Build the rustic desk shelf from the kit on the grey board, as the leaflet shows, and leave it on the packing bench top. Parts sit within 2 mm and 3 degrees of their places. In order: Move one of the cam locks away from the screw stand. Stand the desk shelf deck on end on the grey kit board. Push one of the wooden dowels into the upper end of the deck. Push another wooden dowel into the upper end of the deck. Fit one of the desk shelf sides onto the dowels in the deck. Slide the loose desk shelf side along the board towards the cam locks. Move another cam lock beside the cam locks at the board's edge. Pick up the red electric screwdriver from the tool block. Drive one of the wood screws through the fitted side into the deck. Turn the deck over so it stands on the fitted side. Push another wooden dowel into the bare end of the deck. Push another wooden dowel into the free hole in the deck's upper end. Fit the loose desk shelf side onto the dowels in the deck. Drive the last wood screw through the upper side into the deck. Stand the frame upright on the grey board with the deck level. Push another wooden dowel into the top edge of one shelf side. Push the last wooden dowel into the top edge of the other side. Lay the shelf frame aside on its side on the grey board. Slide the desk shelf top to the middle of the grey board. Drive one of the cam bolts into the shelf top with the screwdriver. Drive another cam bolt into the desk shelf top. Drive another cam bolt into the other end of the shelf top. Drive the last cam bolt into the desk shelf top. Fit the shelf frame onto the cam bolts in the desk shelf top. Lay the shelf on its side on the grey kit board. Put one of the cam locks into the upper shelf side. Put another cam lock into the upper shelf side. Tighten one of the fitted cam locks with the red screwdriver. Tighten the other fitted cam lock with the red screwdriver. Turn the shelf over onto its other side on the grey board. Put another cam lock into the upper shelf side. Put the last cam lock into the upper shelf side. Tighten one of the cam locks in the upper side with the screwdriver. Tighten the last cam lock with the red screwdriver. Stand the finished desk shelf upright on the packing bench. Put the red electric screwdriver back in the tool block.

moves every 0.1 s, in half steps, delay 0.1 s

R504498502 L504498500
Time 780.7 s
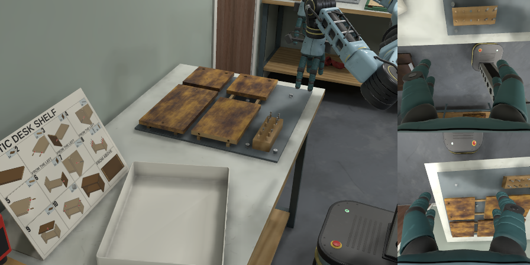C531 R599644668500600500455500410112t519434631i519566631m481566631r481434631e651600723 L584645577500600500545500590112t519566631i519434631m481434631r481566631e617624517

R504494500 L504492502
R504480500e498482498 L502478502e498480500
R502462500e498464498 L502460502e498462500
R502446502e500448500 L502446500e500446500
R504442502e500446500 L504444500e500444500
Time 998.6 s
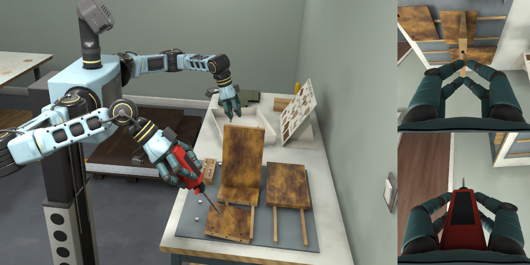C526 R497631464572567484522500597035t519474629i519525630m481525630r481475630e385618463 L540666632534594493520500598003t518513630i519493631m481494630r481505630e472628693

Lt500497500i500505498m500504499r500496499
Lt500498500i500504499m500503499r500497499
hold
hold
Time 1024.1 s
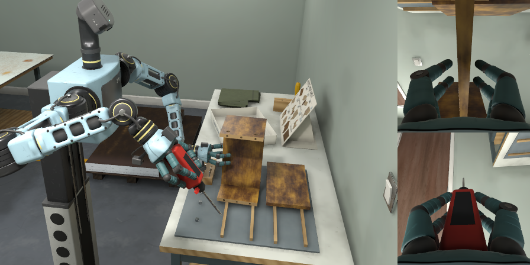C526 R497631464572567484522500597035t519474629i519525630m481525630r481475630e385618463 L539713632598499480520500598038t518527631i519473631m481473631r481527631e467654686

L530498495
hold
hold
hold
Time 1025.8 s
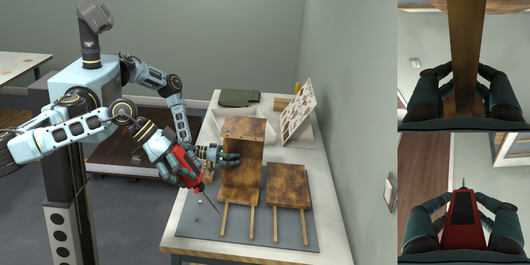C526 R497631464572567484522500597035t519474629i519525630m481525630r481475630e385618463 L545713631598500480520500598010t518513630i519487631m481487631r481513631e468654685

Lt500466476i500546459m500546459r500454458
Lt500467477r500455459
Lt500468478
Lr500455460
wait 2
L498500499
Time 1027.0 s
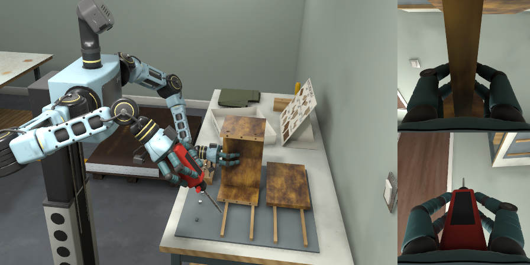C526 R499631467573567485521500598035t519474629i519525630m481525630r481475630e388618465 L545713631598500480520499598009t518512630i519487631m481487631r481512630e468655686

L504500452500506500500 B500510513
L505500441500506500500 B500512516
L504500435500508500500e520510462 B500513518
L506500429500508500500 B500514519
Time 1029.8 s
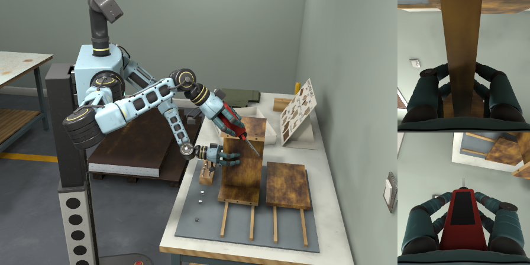C526 R530631535574567507491500600035t519474629i519525630m481525630r481475630e424618500 L545713631598499479521499598009t518512630i519487631m481488631r481512631e455666690

hold
hold
R487496528497494505500 L498498501
R477496556493486513500
R464494592491476520500
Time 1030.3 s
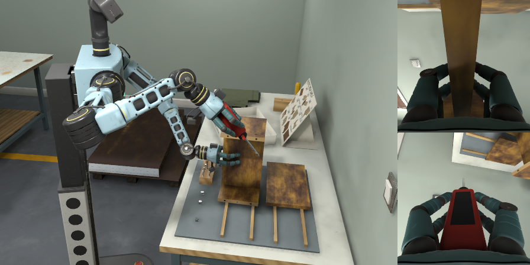C526 R530631537573568507489500599035t519474629i519525630m481525630r481475630e426618500 L545713630598499479521499598009t518512630i519487631m481488631r481512630e455666690

R458494615487470526500
R452494628486466529500
R449496633484464531500
R449496633484464531500
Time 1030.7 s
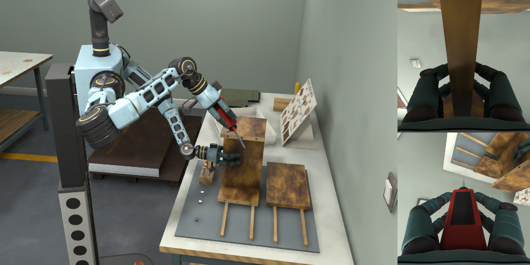C526 R523631556560579513473505596035t519474629i519525630m481525630r481475630e440617501 L545713630598499479521500598009t518512630i519487631m481487631r481512630e455666690

R448496635484464531500
R450494636486464531500e627480560
R450494636486464531500
R448494635486464531500 Lt501469481i500545458m500545458r500455459
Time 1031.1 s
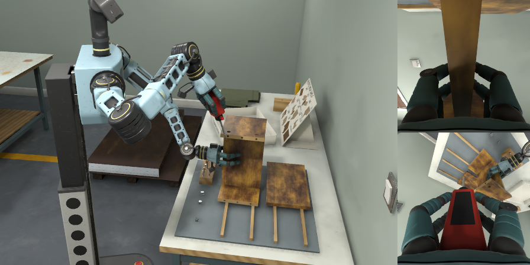C526 R515631578542589516452506588035t519474629i519525630m481525630r481475630e462614511 L545713630598499479521500598009t518512630i519487631m481487631r481512630e455666690

R448494635484464531500
R452496636486466529500
R458498638487468528500
R470502639491476520500e577478625
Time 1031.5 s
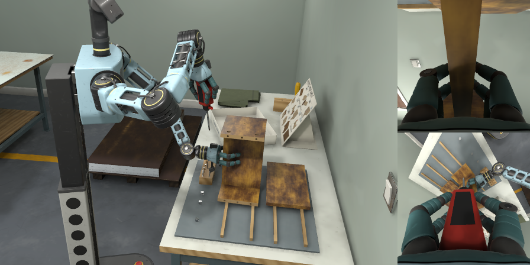C526 R507631601522597514435503576035t519474629i519525630m481525630r481475630e480610529 L545713630598499479521499598009t519512630i519487631m481488631r481512630e455666690

R482506640494482515500e557464622
R499512640e542462618
R509514641e531468618
R515516640e524480622
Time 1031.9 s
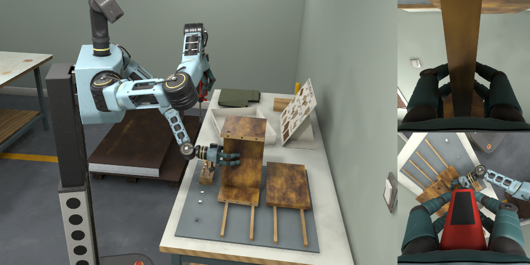C526 R504633624511599511427500569035t519474629i519525630m481525630r481475630e489604550 L545713630598499479521499598009t519512630i519487631m481488631r481512630e455666690

R517516641e517488626
R518516639e507492630
R518518637e499500630
R516536628503498497500e492508618
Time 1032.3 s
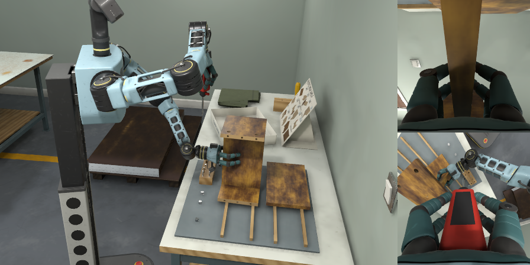C526 R508636648511599511427500569035t519474629i519525630m481525630r481475630e491602572 L545713630598499479521499598009t519512630i519487631m481487631r481512630e455666690

R516556614503496497500
R512588580503494497500
R507612545502490499500
R504630517502488499500
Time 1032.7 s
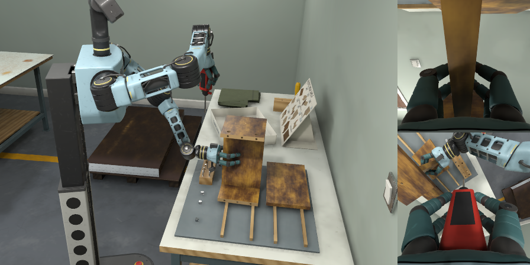C526 R510647666511599511426500567035t519474629i519525630m481525630r481475630e490608586 L545713631598499479521500598009t519512630i519487631m481487631r481512630e455666690

R503638503502488499500
R502638499502488499500
R502640499502488499500
R502638501501488498500
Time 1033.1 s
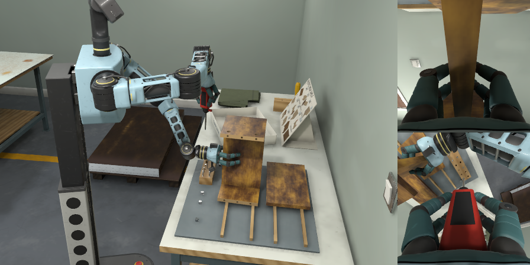C526 R511670668510599513421500561035t519474629i519525630m481525630r481475630e492620585 L545713631598499479521499598009t519512630i519487631m481488631r481512630e455666690

R502638501501488498500
R501632498
R499620498502494501500
R499600496e490546506
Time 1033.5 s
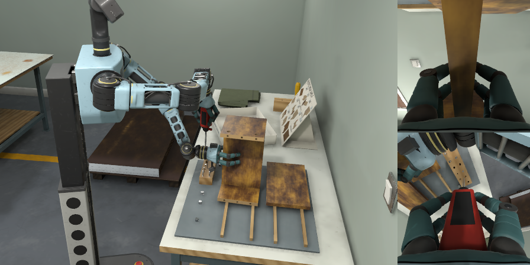C526 R511693668510599513417501556035t519474629i519525630m481525630r481475630e490631587 L545713631598499479521499598009t519512630i519487631m481488631r481512630e455666690

R499578496 Lt499470482
R501546496501500498500
R499520496
hold
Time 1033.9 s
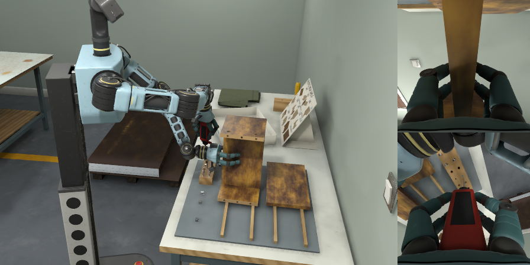C526 R511706668509599514417500555035t519474629i519525630m481525630r481475630e489636588 L545713631598499479521500598009t518512630i519487631m481488631r481512630e455666690

hold
hold
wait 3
R501498496
hold
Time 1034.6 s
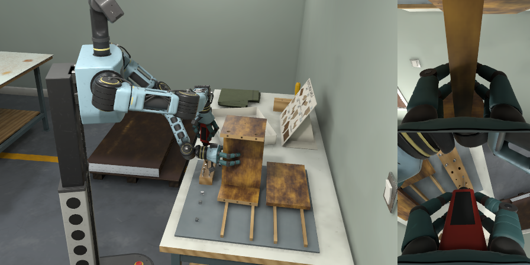C526 R511707668510599514417500555035t519474629i519525630m481525630r481475630e489636587 L545713631598499479521500598009t518512630i519488631m481488631r481512630e455666690

hold
hold
R499502498
R499508496502500499500
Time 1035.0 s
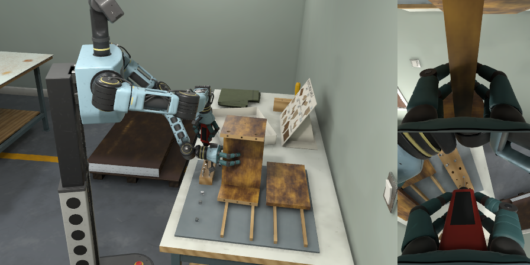C526 R512707668510599514417500555035t519474629i519525630m481525630r481475630e489636587 L545713631598499479521500598009t518512630i519488631m481488631r481512630e455666690

R499510496
R499506498
hold
hold
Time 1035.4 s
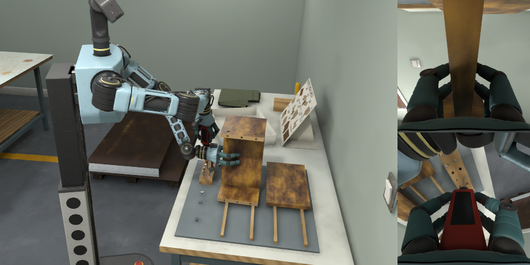C526 R512709667510598515417500555035t519474629i519525630m481525630r481475630e489637587 L545713631598499479521500598009t518512630i519488631m481488631r481512630e455666690

hold
R498502499
R498508499
R498510499
R498508499
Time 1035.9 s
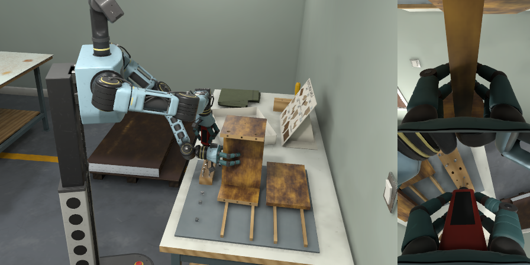C526 R512710668510598515417500555035t519474629i519525630m481525630r481475630e489638587 L545713631598499479521500598009t518512630i519488631m481488631r481512630e455666690

R497506497
hold
hold
hold
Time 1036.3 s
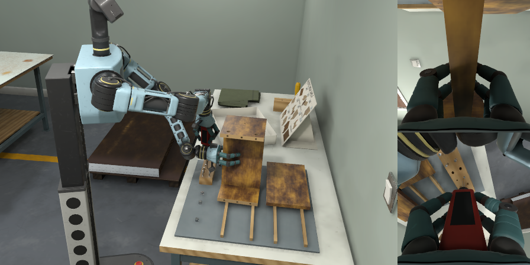C526 R512710667511598515417501555035t519474629i519525630m481525630r481475630e489638587 L545713631598499479521500598009t518512630i519488631m481488631r481512630e455666690

hold
R498480499
R498450499
R498408501
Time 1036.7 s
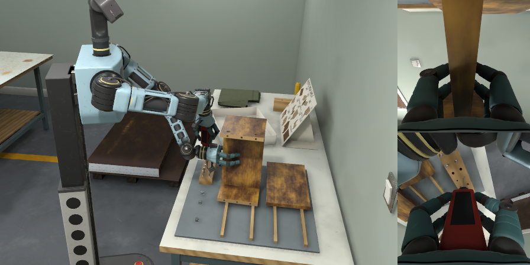C526 R512708667510598515417500555035t519474629i519525630m481525630r481475630e489637586 L545713631598499479521500598009t518512630i519487631m481488631r481512630e455666690

R496380499e515440489
R494366498500502500500
R494364498500506500500
R496362499500508500500
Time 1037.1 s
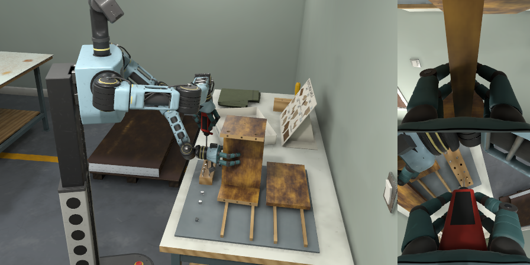C526 R512687667511598515417500556035t519474629i519525630m481525630r481475630e492627584 L545713631598499479521500598009t518512630i519487631m481488631r481512630e455666690

R497362497499510502500 Lt501470483i500545457m500545457r500455458
R495362497499510502500
R494362498499512502500e495432511
R494362498500512500500
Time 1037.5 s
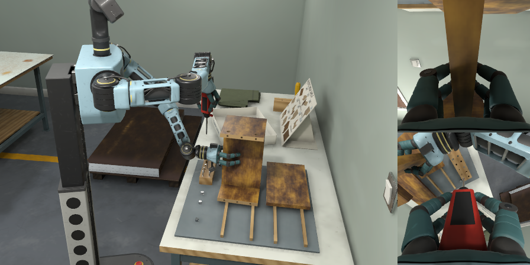C526 R512664667511598514421500561035t519474629i519525630m481525630r481475630e492617584 L545713631598499479521500598009t519512630i519488630m481488630r481512630e455666690

R497360497500512500500
R500362492498512499500
R508366484498514499500
R527378468500516500500
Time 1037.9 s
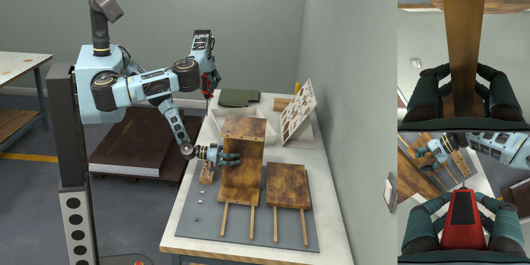C526 R512641666512598513425500567035t519474629i519525630m481525630r481475630e490606586 L545713631598499479521500598009t519512630i519488630m481488630r481512630e455666690

R548394450500520500500
R570422431500522500500e496462476
R583446420500524500500e500474469
R591466412500526500500e503484466
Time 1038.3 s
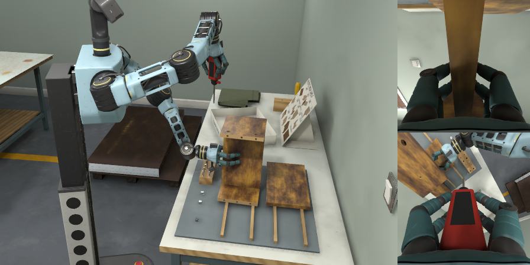C526 R523627656513598512434500575035t519474629i519525630m481525630r481475630e489599583 L545713631598499479521500598009t519512630i519488630m481488630r481512630e455666690

R595474411501526498500e503492472
R596476409499524498500e501492480
R595478411499524498500e498492491
R590480416498524499500e493490502
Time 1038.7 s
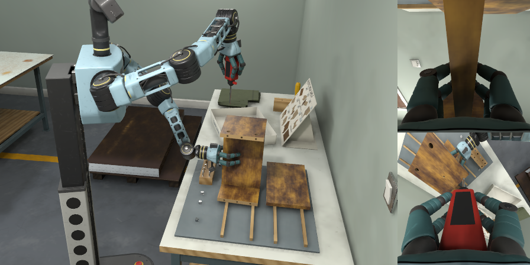C526 R539623641515598510446500584035t519474629i519525630m481525630r481475630e489597578 L545713631598499479521500598009t519512630i519488630m481488630r481512631e455666690

R580488424498522499500e493492513
R558504445499516498500
R534522463
R515522483499504498500
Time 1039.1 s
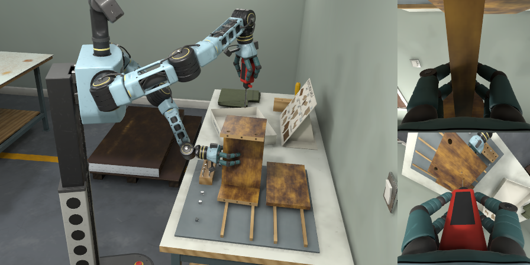C526 R551623630515598508455500589035t519474629i519525630m481525630r481475630e489597578 L545713631598499479521500598009t519512630i519488630m481488630r481512631e455666690

hold
hold
hold
hold
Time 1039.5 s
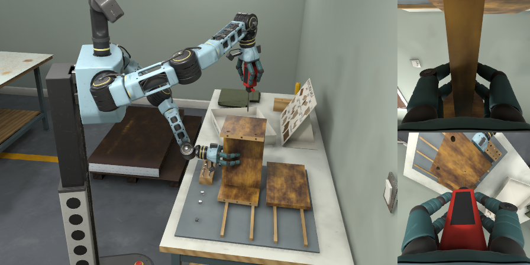C526 R552625629516598508455500589035t519474629i519525630m481525630r481475630e489598577 L545713631598499479521500598009t519512630i519488630m481488630r481512631e455666690

hold
hold
R494498500
hold
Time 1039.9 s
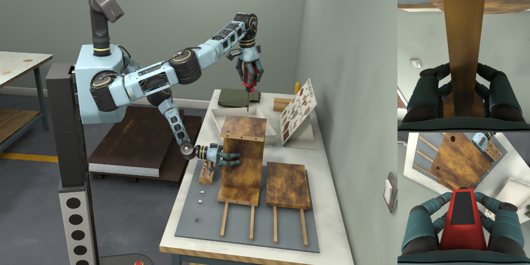C526 R552625629516598507455500589035t519474629i519525630m481525630r481475630e489598577 L545713631598499479521500598009t519512630i519488630m481488630r481512631e455666690

hold
R494498498
hold
hold
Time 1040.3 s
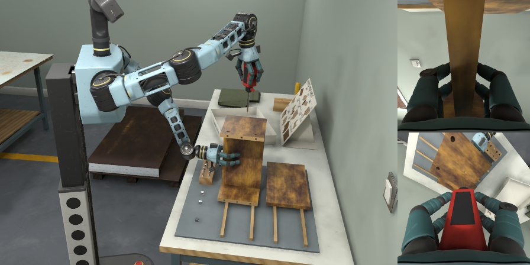C526 R552625629516598507455500589035t519474629i519525630m481525630r481475630e489598577 L545713631598499479521500598009t519512630i519488630m481488630r481512631e455666690

R473498516500496500500
R450498534500490500500
R419496557500482500500
R401496571500476500500
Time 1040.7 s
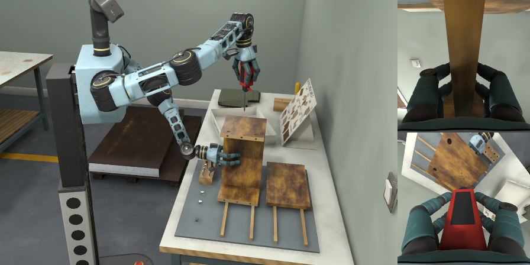C526 R546625634516598508451501587035t519474629i519525630m481525630r481475630e490598575 L545713631598499479521500598009t519512630i519488630m481488630r481512631e455666690

R390496581500474500500
R385496584500474500500e496496522
R385500586499474502500e492496529
R387508584501472502500e493498533
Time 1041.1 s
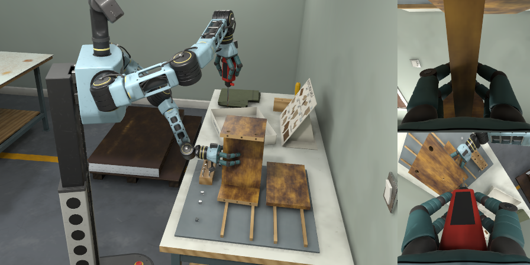C526 R528625648515598510439501579035t519474629i519525630m481525630r481475630e490598577 L545713631598499479521500598009t519512630i519488630m481488630r481512631e455666690

R397532579501472502500
R411560572501474502500
R438592556500478500500
R463616540500482500500
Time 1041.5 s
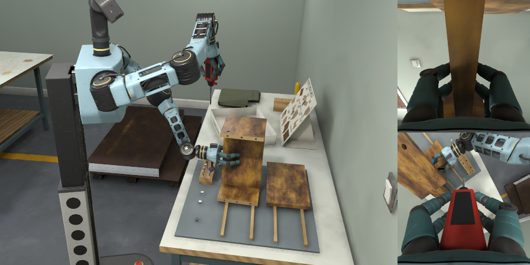C526 R513634661513598512427501569035t519474629i519525630m481525630r481475630e490602582 L545713631598499479521500598009t519512630i519488630m481488630r481512631e455666690

R483630525500484500500e514562504
R494634515501486502500e513564499
R499636510502488501500e510564501
R501636511502490501500e507566504
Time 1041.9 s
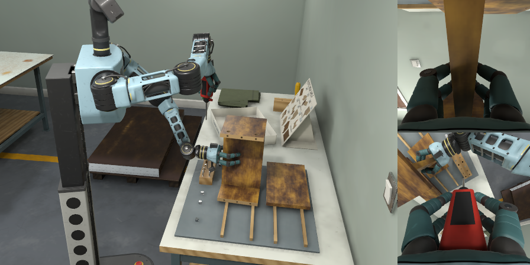C526 R511656665511599513422500563035t519474629i519525630m481525630r481475630e492612583 L545713631598499479521500598009t519512630i519488630m481488630r481512631e455666690

R501638511500490500500e503566505
R503636511500490500500e499562512
R502638509500490500500
R502634509501490498500
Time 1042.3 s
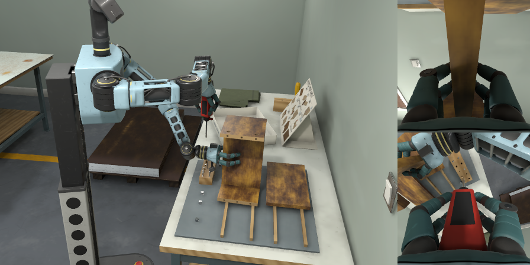C526 R512680667510599514418500558035t519474629i519525630m481525630r481475630e492623584 L545713631598499479521500598009t519512630i519488630m481488630r481512631e455666690

R500630506
R499618502501496498500
R498598499
R498576499
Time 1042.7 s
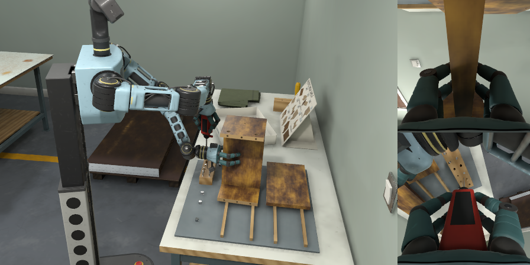C526 R512701668510599514417500555035t519474629i519525630m481525630r481475630e490634586 L545713631598499479521500598009t519512630i519488630m481488630r481512631e455666690

R499546498
hold
hold
hold
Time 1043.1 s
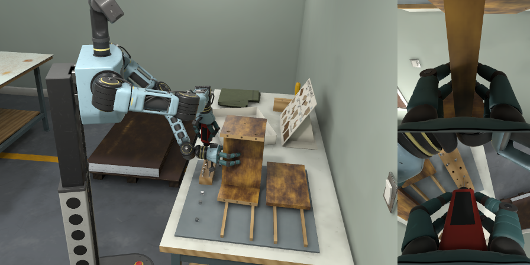C526 R512707668510598514417500555035t519474629i519525630m481525630r481475630e489637587 L545713631598499479521500598009t519512630i519488630m481488630r481512631e455666690

Lt500471484r500454457
hold
hold
hold
hold
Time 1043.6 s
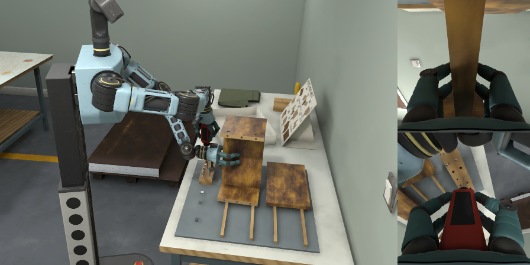C526 R512707668510598514417500555035t519474629i519525630m481525630r481475630e489637587 L545713631598499479521500598009t519513630i519488630m481488630r481512631e455666690

R500496500
hold
hold
hold
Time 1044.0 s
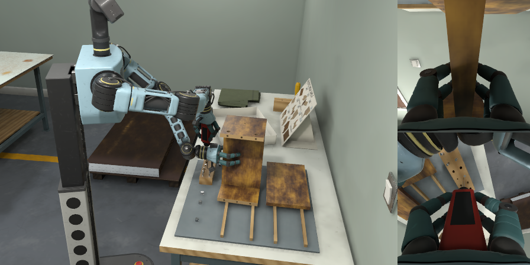C526 R513707668510598514417500555035t519474629i519525630m481525630r481475630e489637587 L545713631598499479521500598009t519513630i519488630m481488630r481512631e455666690

hold
R494504498
R492508498502500501500
R492510498
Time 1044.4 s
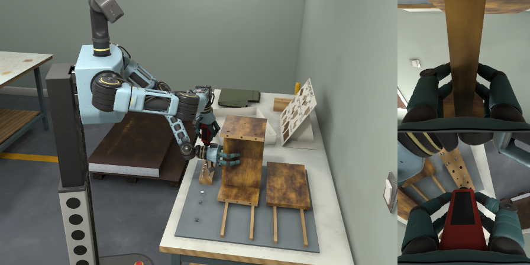C526 R512707668510598514417500555035t519474629i519525630m481525630r481475630e489637587 L545713631598499479521500598009t519513630i519488630m481488630r481512631e455666690

R494506498
hold
hold
hold
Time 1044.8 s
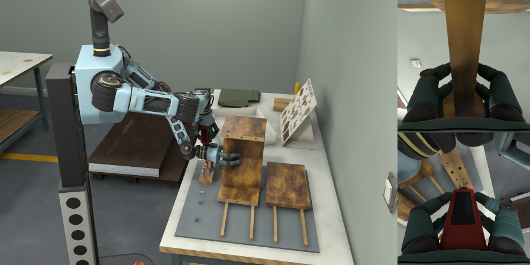C526 R512709668510598515417500555035t519474629i519525630m481525630r481475630e489638587 L545713631598499479521500598009t519513630i519488630m481488630r481512631e455666690

R499500498
R499502498
R499504498
R498506499
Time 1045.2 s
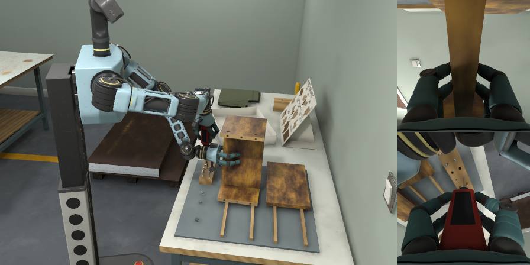C526 R512709668510598515417500555035t519474629i519525630m481525630r481475630e489638587 L545713631598499479521500598009t519513630i519488630m481488630r481512631e455666690

R498508499
R498508499
hold
hold
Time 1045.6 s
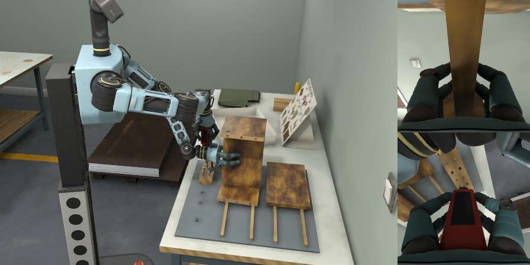C526 R512710668510598515417500555035t519474629i519525630m481525630r481475630e489639587 L545713631598499479521500598009t519513630i519488630m481488630r481512631e455666690

hold
hold
hold
hold
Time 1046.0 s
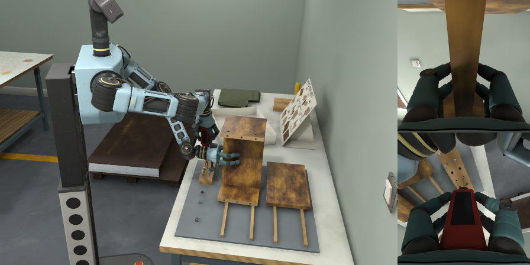C526 R512711668510598515417500555035t519474629i519525630m481525630r481475630e489639587 L545713631598499479521500598009t519513630i519488630m481488630r481512631e455666690

hold
hold
hold
hold
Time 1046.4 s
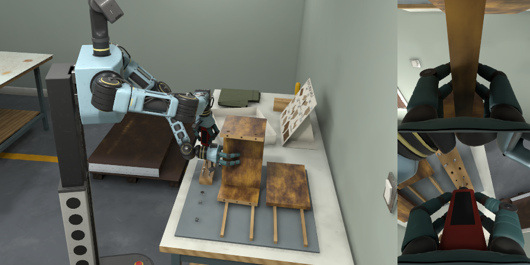C526 R512711668510598515417500555035t519474629i519525630m481525630r481475630e489639587 L545713631598499479521500598009t519513630i519488630m481488630r481512631e455666690

hold
hold
hold
hold
